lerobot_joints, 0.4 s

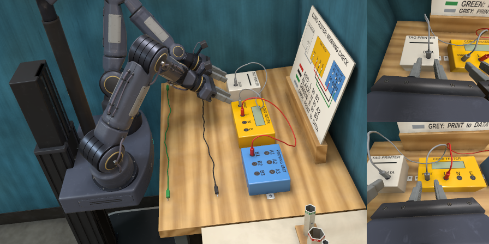R joints -41 50 12 104 82 -56 117, 489 111 102, 79 1 -61, 5 -100 4, 30. L joints 4 12 1 133 28 -23 132, 487 241 117, 80 1 -60, -3 -100 -6, 30. Torso joints 493. Camera 397 -1169 1003, -6 79 -61, 99 -3 -13
{"right_j1.pos": -41.5, "right_j2.pos": 49.7, "right_j3.pos": 12.5, "right_j4.pos": 103.6, "right_j5.pos": 82.3, "right_j6.pos": -55.6, "right_j7.pos": 116.6, "right_grip.pos": 27, "left_j1.pos": 3.8, "left_j2.pos": 11.6, "left_j3.pos": 1.3, "left_j4.pos": 133.3, "left_j5.pos": 27.8, "left_j6.pos": -22.8, "left_j7.pos": 132.3, "left_grip.pos": 27, "t1.pos": 493.0}

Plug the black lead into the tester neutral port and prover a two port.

{"right_j1.pos": -33.9, "right_j2.pos": 38.9, "right_j3.pos": 15.6, "right_j4.pos": 111.2, "right_j5.pos": 93.9, "right_j6.pos": -49.1, "right_j7.pos": 90.1, "right_grip.pos": 27, "left_j1.pos": -8.9, "left_j2.pos": 8.6, "left_j3.pos": -7.0, "left_j4.pos": 135.4, "left_j5.pos": 57.4, "left_j6.pos": -29.8, "left_j7.pos": 93.9, "left_grip.pos": 27, "t1.pos": 493.0}
